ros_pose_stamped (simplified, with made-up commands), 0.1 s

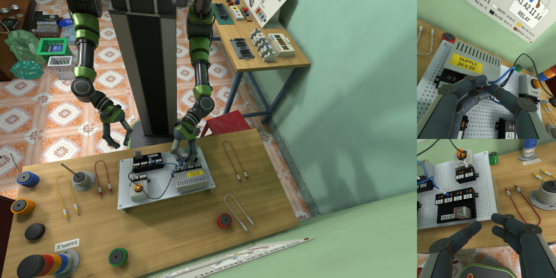R 334 -102 82, 77 23 -60, 18 -97 -14, 16, tips 0 -17 146, 12 16 147, -12 16 146. L 445 142 126, 89 -9 -45, 12 -91 41, 0, tips 0 7 145, 12 -8 146, -12 0 143. Base. Camera 733 119 801, -49 16 -86, 9 99 13
right_pose: {position: {x: 0.3336, y: -0.1016, z: 0.0819}, orientation: {x: -0.892, y: -0.051, z: -0.438, w: 0.101}}
right_gripper: {position: 0.0156}
right_thumb: {thumb_x: 0.0000, thumb_y: -0.0168, thumb_z: 0.1456}
right_index: {index_x: 0.0115, index_y: 0.0163, index_z: 0.1467}
right_middle: {middle_x: -0.0115, middle_y: 0.0155, middle_z: 0.1463}
left_pose: {position: {x: 0.4446, y: 0.1417, z: 0.1257}, orientation: {x: 0.836, y: 0.159, z: 0.503, w: 0.149}}
left_gripper: {position: 0.0000}
left_thumb: {thumb_x: 0.0000, thumb_y: 0.0074, thumb_z: 0.1446}
left_index: {index_x: 0.0115, index_y: -0.0077, index_z: 0.1458}
left_middle: {middle_x: -0.0115, middle_y: 0.0003, middle_z: 0.1432}
base: {forward: 0.0000, left: 0.0000, turn_left: 0.000}

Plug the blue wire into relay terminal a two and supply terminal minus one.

right_pose: {position: {x: 0.3338, y: -0.1016, z: 0.0819}, orientation: {x: -0.892, y: -0.051, z: -0.438, w: 0.101}}
right_gripper: {position: 0.0160}
right_thumb: {thumb_x: 0.0000, thumb_y: -0.0175, thumb_z: 0.1456}
right_index: {index_x: 0.0115, index_y: 0.0167, index_z: 0.1468}
right_middle: {middle_x: -0.0115, middle_y: 0.0156, middle_z: 0.1463}
left_pose: {position: {x: 0.4460, y: 0.1419, z: 0.1226}, orientation: {x: 0.836, y: 0.158, z: 0.503, w: 0.148}}
left_thumb: {thumb_x: 0.0000, thumb_y: -0.0046, thumb_z: 0.1393}
left_index: {index_x: 0.0115, index_y: 0.0128, index_z: 0.1343}
left_middle: {middle_x: -0.0115, middle_y: 0.0058, middle_z: 0.1394}
base: {forward: 0.0001, left: 0.0000, turn_left: 0.000}
